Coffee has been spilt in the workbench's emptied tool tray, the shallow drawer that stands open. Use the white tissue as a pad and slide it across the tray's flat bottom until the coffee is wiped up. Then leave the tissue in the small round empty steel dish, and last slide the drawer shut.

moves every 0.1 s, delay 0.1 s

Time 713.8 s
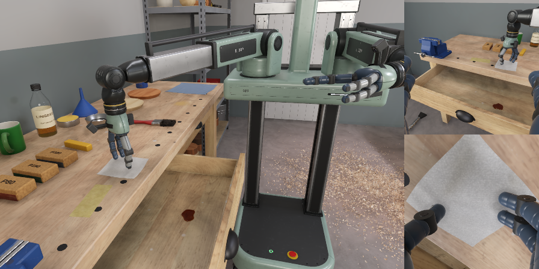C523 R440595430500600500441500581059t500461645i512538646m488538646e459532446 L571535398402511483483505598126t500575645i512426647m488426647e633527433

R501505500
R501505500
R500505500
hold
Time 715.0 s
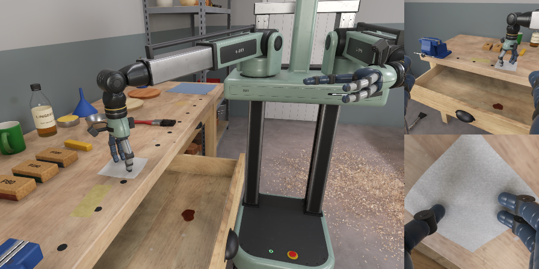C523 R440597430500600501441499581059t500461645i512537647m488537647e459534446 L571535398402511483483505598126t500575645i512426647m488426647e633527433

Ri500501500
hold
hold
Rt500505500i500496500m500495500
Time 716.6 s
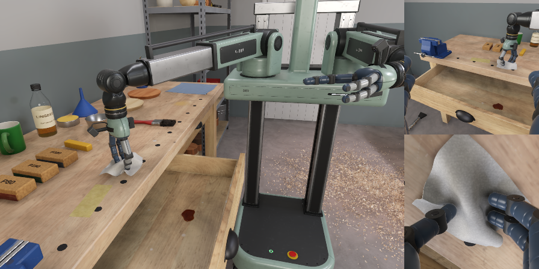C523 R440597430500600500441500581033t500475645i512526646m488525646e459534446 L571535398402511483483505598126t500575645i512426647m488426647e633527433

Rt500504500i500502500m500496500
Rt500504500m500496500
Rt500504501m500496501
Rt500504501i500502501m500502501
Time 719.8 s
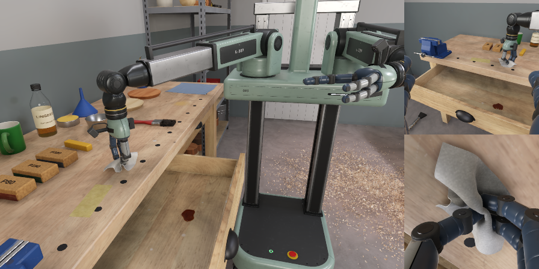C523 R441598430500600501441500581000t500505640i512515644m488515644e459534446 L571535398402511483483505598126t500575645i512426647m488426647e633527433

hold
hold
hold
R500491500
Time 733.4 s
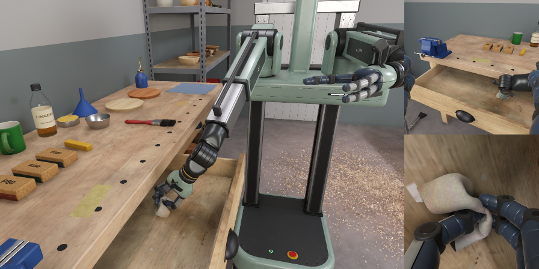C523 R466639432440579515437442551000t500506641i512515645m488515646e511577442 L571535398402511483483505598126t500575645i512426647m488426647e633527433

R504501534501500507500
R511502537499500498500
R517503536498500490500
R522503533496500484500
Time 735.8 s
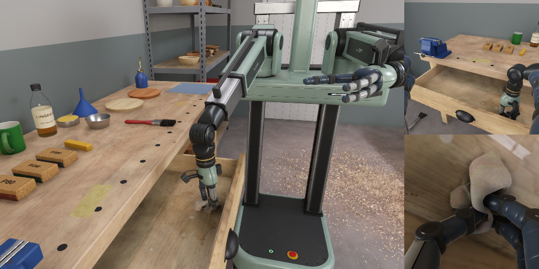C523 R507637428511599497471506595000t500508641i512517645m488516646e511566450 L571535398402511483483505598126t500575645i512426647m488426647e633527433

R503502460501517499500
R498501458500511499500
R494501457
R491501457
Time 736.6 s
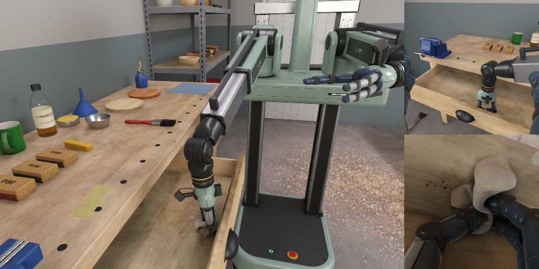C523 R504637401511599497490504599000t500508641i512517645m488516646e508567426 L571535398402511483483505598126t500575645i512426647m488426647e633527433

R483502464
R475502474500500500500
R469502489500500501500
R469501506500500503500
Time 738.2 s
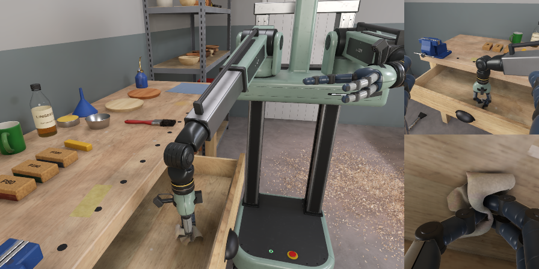C523 R491637396508600498491503600000t500508641i512516645m488516646e497568419 L571535398402511483483505598126t500575645i512426647m488426647e633527433

R532502495
R532502505
R526501518
R519501526
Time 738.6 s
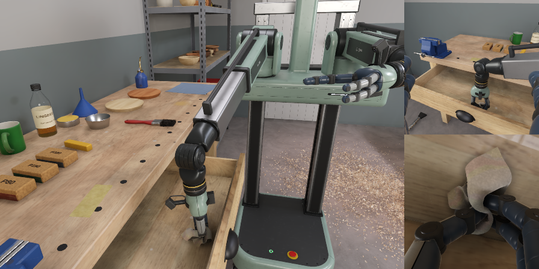C523 R501637396511599497491504600000t500508641i512516644m488516646e503568418 L571535398402511483483505598126t500575645i512426647m488426647e633527433

R511501532
R505502535
R497502535
R490502533i500483494
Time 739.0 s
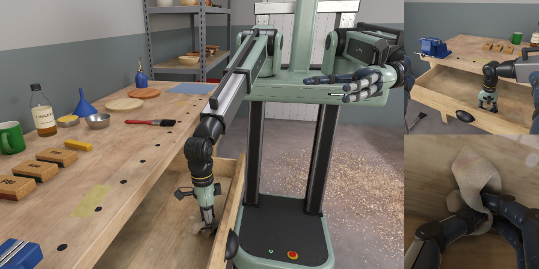C523 R504637406511599497491504599000t500508641i512516644m488516646e508567427 L571535398402511483483505598126t500575645i512426647m488426647e633527433

R483502529
R479502526500499501500
R479502521501499503500
R482502516502500505500
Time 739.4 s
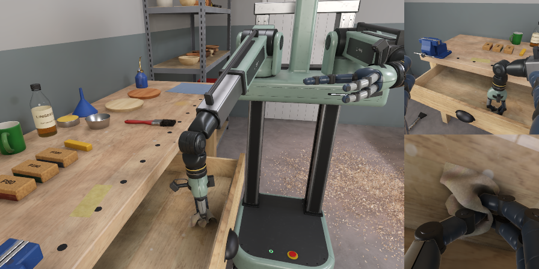C523 R499637416510599497490504599000t500508641i512516645m488516646e505567437 L571535398402510483483505598126t500575645i512426647m488426647e633527433

R488502510
hold
hold
hold
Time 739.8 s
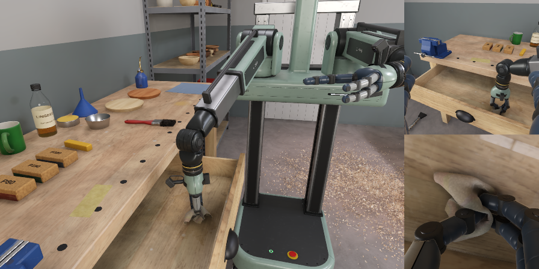C523 R495637419506600498490502600000t500508641i512516645m488516646e503567440 L571535398402511483483505598126t500575645i512426647m488426647e633527433

hold
hold
R499491500
R497479500500500501500
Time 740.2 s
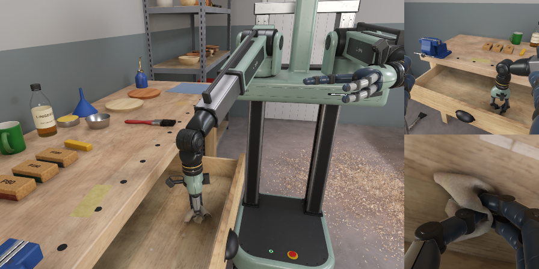C523 R495637419506600498490502600000t500508641i512516645m488516646e503567440 L571535398402511483483505598126t500575645i512426647m488426647e633527433

R495462501
R494450502500500503500
R493440504499500504500
R492436506499499506500
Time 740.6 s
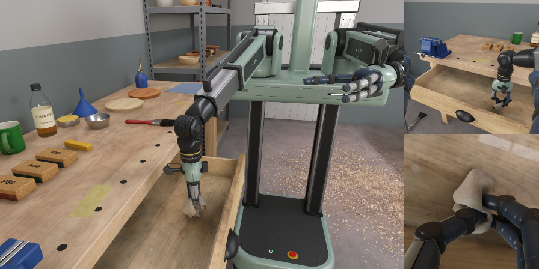C523 R494625420504600498490502600000t500508641i512516645m488516646e503558441 L571535398402511483483505598126t500575645i512426647m488426647e633527433

R490434510499499507500
R489434512500500508500
R486435516500500510500
R484437519499500511500
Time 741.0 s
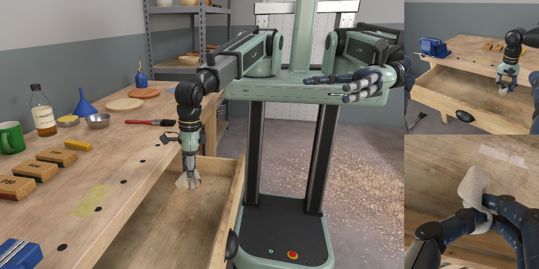C523 R490603423496600497490503599000t500508641i512516645m488515646e505540445 L571535398402510483483505598126t500575645i512426647m488426647e633527433

R477443525499500512500
R471449530499500513500
R463459535500500513500
R459467538500499513500
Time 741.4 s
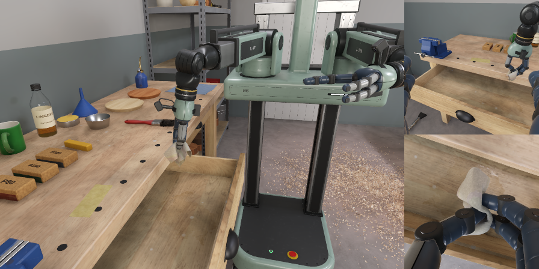C523 R481584431482598496489502599000t500508641i512516645m488515646e506524454 L571535398402510483483505598126t500575645i512426647m488426647e633527433

R455474541499500512500
R453478542499500512500
R452481544499500511500
R452482544500500512500
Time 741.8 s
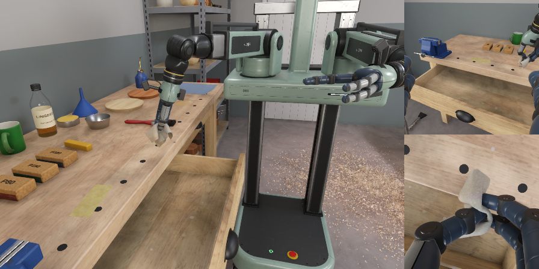C523 R466575445469595494489502599000t500508641i512516645m488516646e502518466 L571535398402511483483505598126t500575645i512426647m488426647e633527433

R452483544500500512500
R452485544500500511500
R452487545499500511500
R452489545499500510500
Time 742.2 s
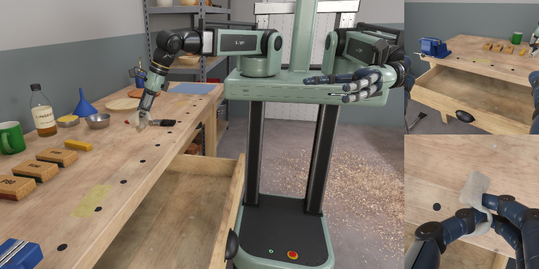C523 R449569460457590494488501599000t500508641i512516645m488516646e495516479 L571535398402511483483505598126t500575645i512426647m488426647e633527433

R452491546499500510500
R452493546500500509500
R452495547500500509500
R452497547500500508500
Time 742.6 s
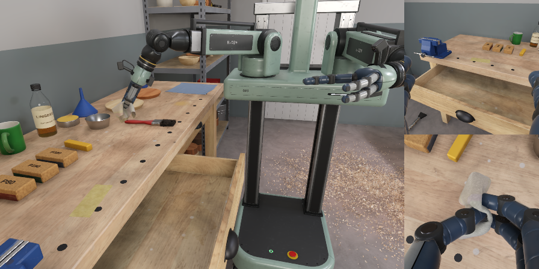C523 R432567476448585492488501599000t500508641i512516645m488516646e487516491 L571535398402511483483505598126t500575645i512426647m488426647e633527433

R452499547500500508500
R452501548500500508500
R452503547500500507500
R452505547500500506500
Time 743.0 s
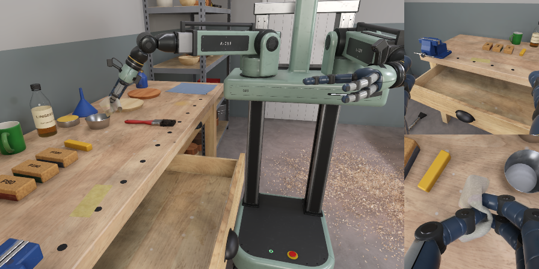C523 R416566492441580492487501599000t500508640i512516645m488516646e477518504 L571535398402511483483505598126t500575645i512426647m488426647e633527433

R454507544500500505500
R457509541
R463509535
R469509530500500501500
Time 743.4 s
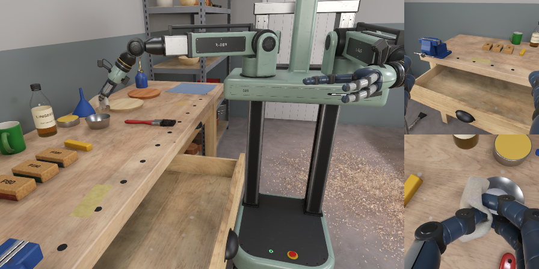C523 R400569506437577492487500599000t500508640i512516645m488516646e465521515 L571535398402511483483505598126t500575645i512426647m488426647e633527433

R476508523
R483506516500500501500
R490503509
hold
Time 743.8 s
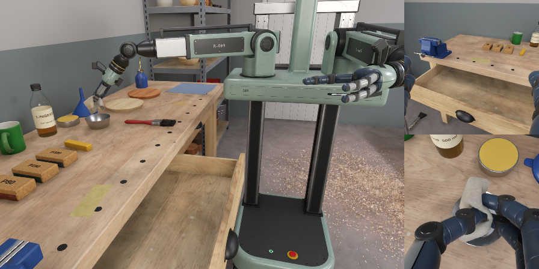C523 R392572514437577491487500599000t500508640i512516645m488516646e456524522 L570535398402511483483505598126t500575645i512426647m488426647e633527433

hold
R500499500
hold
hold
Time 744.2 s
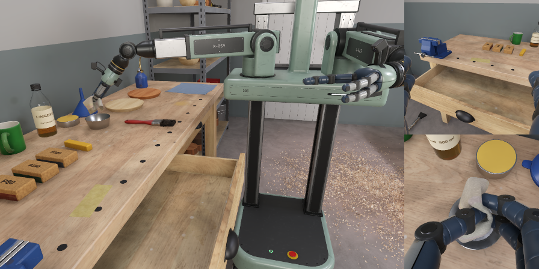C523 R391572515436576491487500599000t500508640i512516645m488516646e455525523 L570535398402511483483505598126t500575645i512426647m488426647e633527433

hold
R503507501
R505516502
R505525503
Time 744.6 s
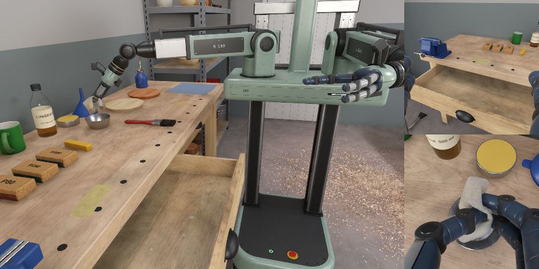C523 R391574515436576491487500599000t500508640i512516645m488516646e455525523 L571535398402511483483505598126t500575645i512426647m488426647e633527433

R504528502
R502527501
R501524500
R501520500
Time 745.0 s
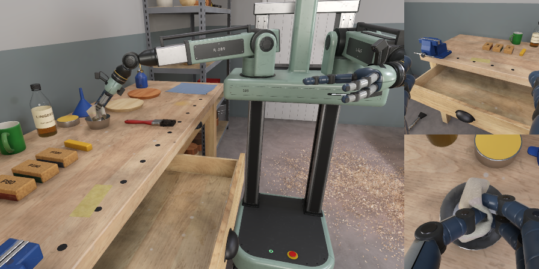C523 R392583516436577491487500599000t500508640i512516645m488516646e456532524 L571535398402511483483505598126t500575645i512426647m488426647e633527433

R501515499
hold
hold
hold
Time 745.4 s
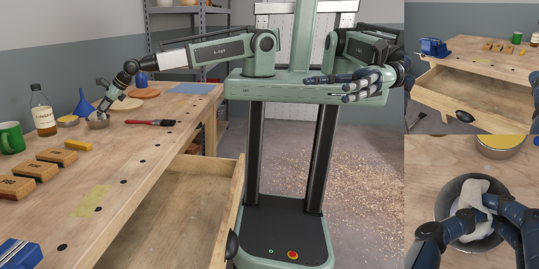C523 R393588516436576491487500599000t500508640i512516645m488516646e456537524 L570535398402511483483505598126t500575645i512426647m488426647e633527433

hold
R500499500
hold
hold
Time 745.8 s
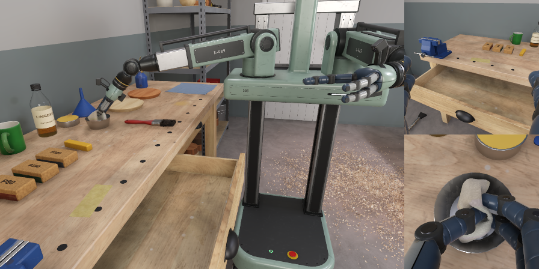C523 R392588516436577491487500599000t500508640i512516645m488516646e456537524 L571535398402511483483505598126t500575645i512426647m488426647e633527433

Rt500510493i500486495m500483493
Rt500491501i500496499m500494497
Rt500477504i500505501m500505500
Rt500472505i500508502m500509501
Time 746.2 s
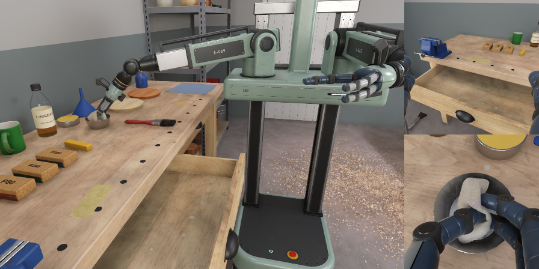C523 R392588516436577491487500599000t500504640i512515645m488515646e456537524 L570535398402511483483505598126t500575645i512426647m488426647e633527433

Rt500471504i500510502m500511501
Rt500484502i500505501m500506501
Rt500493500m500502500
hold
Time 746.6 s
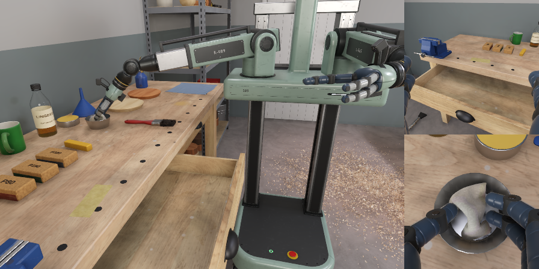C523 R392588516436576491487500599032t500475646i512524647m488524647e456537524 L571535398402511483483505598126t500575645i512426647m488426647e633527433

R501498500t500501500
hold
R501496500
R500495499
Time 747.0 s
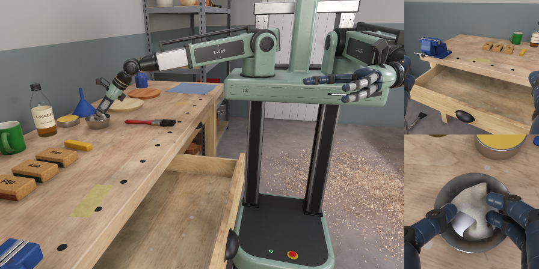C523 R393588516436576491487500599031t500475645i512524647m488524647e456537524 L571535398402511483483505598126t500575645i512426647m488426647e633527433

R500492499
R500489499
R501484500
R503479500
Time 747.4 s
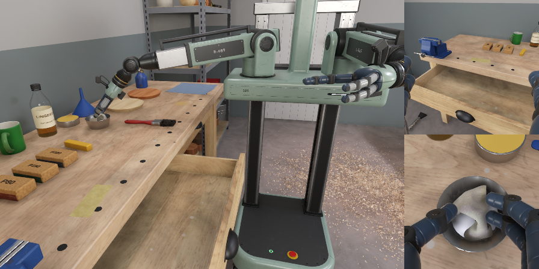C523 R392585516436576491487500599031t500475646i512524647m488524647e456536524 L570535398402511483483505598126t500575645i512426647m488426647e633527433

R505475500
R506472500
R507472501
R507473501
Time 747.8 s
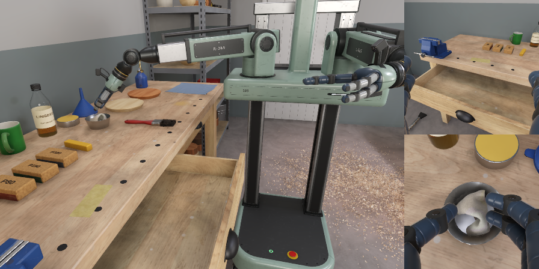C523 R394577516436576491487500599031t500475646i512524647m488524647e457530524 L571535398402511483483505598126t500575645i512426647m488426647e633527433

R506478501
R505482500
R503489500
hold
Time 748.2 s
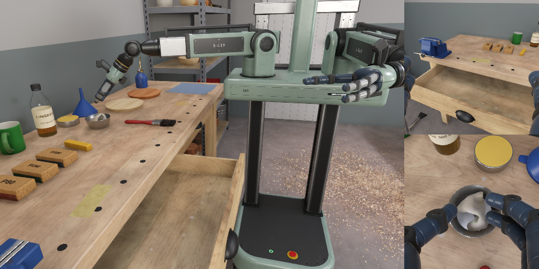C523 R396570516436577491487500599031t500475646i512524647m488524647e459523524 L571535398402511483483505598126t500575645i512426647m488426647e633527433

hold
hold
R506499490501500500500
R513500479502499501500
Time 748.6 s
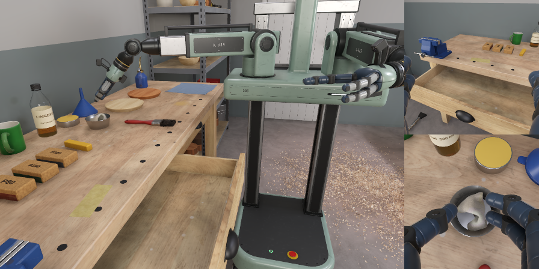C523 R396569516436576491487500599031t500475646i512524647m488524647e460522524 L570535398402511483483505598126t500575645i512426647m488426647e633527433

R521500464504499502500
R528501454505498502500
R532501445506498503500
R535502441507498503500
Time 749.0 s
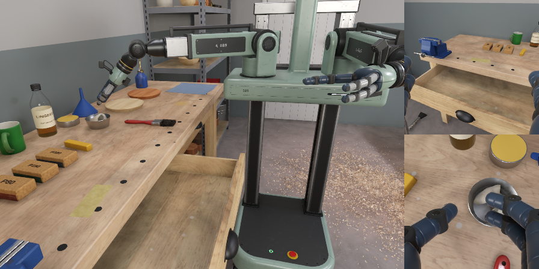C523 R403570504435576494485495599031t500475646i512524647m488524647e466523516 L571535398402511483483505598126t500575645i512426647m488426647e633527433

R537502438507498503500
R537502438507497503500
R538502438507497503500
R539503439507497503500
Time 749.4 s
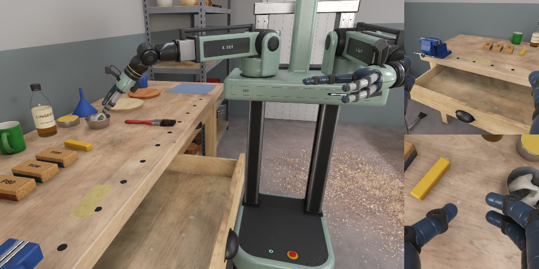C523 R415571484432573498483486598031t500475646i512524647m488524647e477525498 L570535398402511483483505598126t500575645i512426647m488426647e633527433

R542505441507497503500
R544507443507497502500
R547509446507497502500
R549511448507498503500
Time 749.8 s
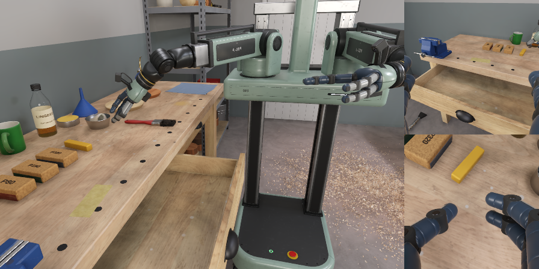C523 R429573464430571502481478595031t500475646i512524647m488524647e489527481 L571535398402511483483505598126t500575645i512426647m488426647e633527433

R552514451507498503500
R554516454507497503500
R556518457507497502500
R556518460508497503500
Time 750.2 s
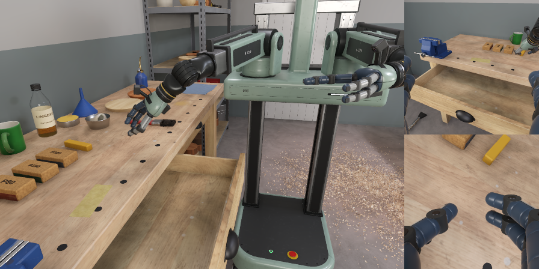C523 R447578447427568506479469593031t500475646i512524647m488524647e504532465 L571535398402511483483505598126t500575645i512426647m488426647e633527433

R557519461508497503500
R558519462508497503500
R560519465507498502500
R562518467507498502500
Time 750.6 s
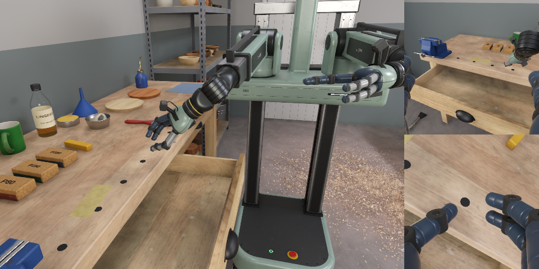C523 R466584434424564510477459589031t500475646i512524647m488524647e520539452 L571535398402511483483505598126t500575645i512426647m488426647e633527433

R563517471508497503500
R565516474508497503500
R567515478509497503500
R568514481509497503500
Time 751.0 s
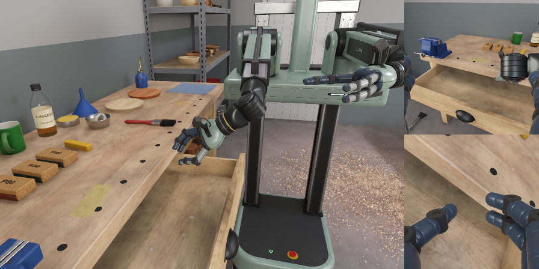C523 R487590425421560513476451584031t500475646i512524647m488524647e538546441 L571535398402511483483505598126t500575645i512426647m488426647e633527433

R569514484509497503500
R569513486508497503500
R569513488508498503500
R568516488509497503500
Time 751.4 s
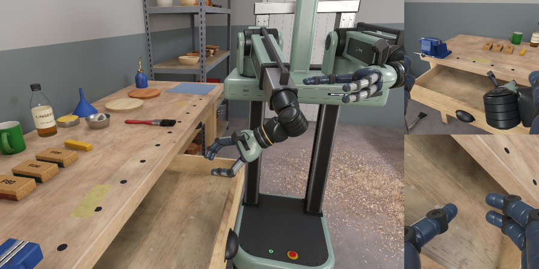C523 R511595419418555516476441577031t500475646i512524647m488524647e558553434 L571535398402511483483505598126t500575645i512426647m488426647e633527433

R563525489510497503500
R556537490510497503500
R543551492510497503500
R530561494509497503500
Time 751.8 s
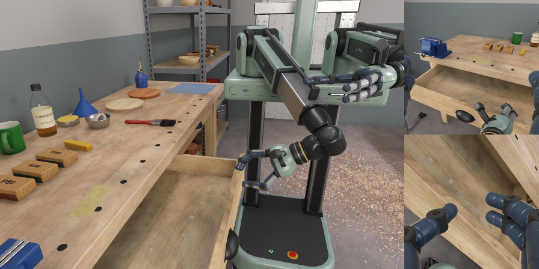C523 R532604416415550519476432569031t500475646i512524647m488524647e577562428 L571535398402511483483505598126t500575645i512426647m488426647e633527433

R520566496509497503500
R513566497508497503500
R504559499507498502500
R494550502505498502500
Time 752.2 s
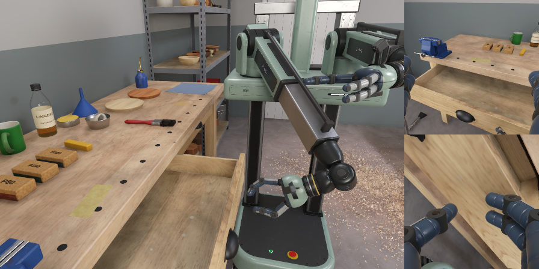C523 R539626414413544521477424561031t500475646i512524647m488524647e586584423 L571535398402511483483505598126t500575645i512426647m488426647e633527433

R484534505503499501500
R478520506
R477508506
R477503506
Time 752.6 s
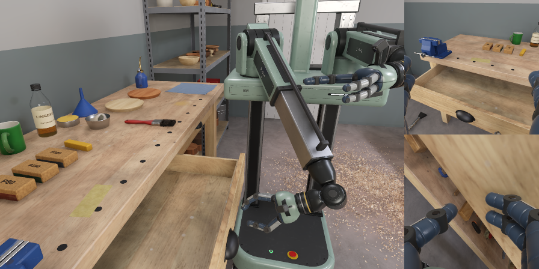C523 R534637415412542522477422558031t500475646i512524647m488524647e584598422 L571535398402511483483505598126t500575645i512426647m488426647e633527433

R475500506
R469499508
R457500510i500507503
R447501512i500509504
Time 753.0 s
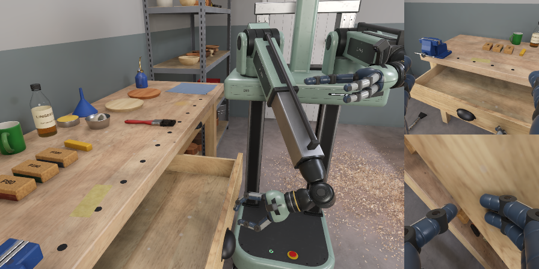C523 R527637417412542522477422558027t500475646i512517644m488522646e578598424 L571535398402510483483505598126t500575645i512426647m488426647e633527433

R442501513i500511504m500502501
R441501514i500512505m500503501
R441500515i500513505
R441500515i500514505
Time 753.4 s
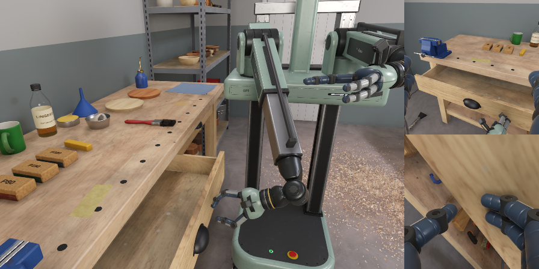C523 R509638422412542522477422558029t500475646i512518644m488524647e564598428 L571535398402510483483505598126t500575645i512426647m488426647e633527433

R441500515i500514504m500501500
R440500515i500515505m500499500
R440499515i500516504m500499500
R441499515i500517505
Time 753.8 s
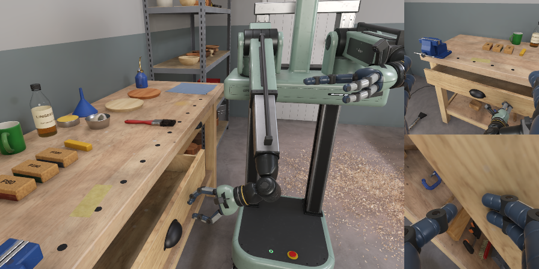C523 R491638426412542521477422558029t500475646i512519645m488524647e549597433 L571535398402510483483505598126t500575645i512426647m488426647e633527433

R442499515i500518504
R443499515
R448499514i500519504
R454499513i500520504
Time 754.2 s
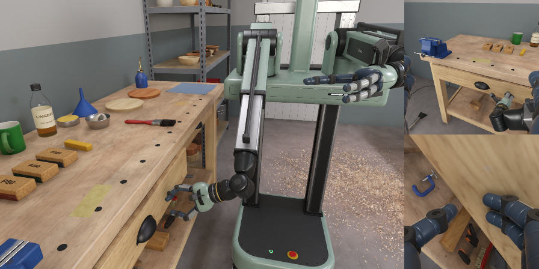C523 R473638431412542521477422558030t500475646i512520646m488524647e533597436 L571535398402510483483505598126t500575645i512426647m488426647e633527433

R464499510
R472498508i500520504
R482498506i500521503
hold
